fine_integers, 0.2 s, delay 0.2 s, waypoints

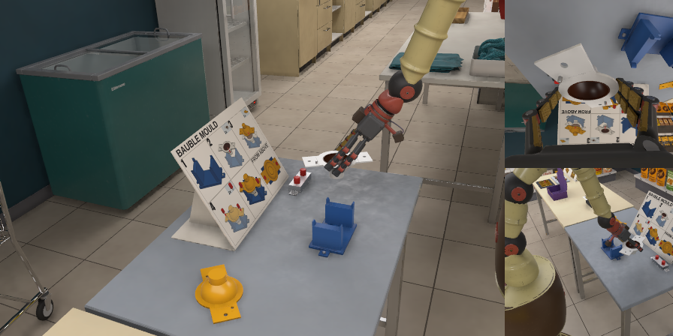R 630 -12 142, 61 8 -79, -13 99 -1, 107. Camera 315 1196 746, 39 -81 -45, -91 -40 -6
63028,-1201,14183,-1654,24779,495,10661

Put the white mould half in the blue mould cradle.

62594,601,14547,-3736,24587,1260,9696
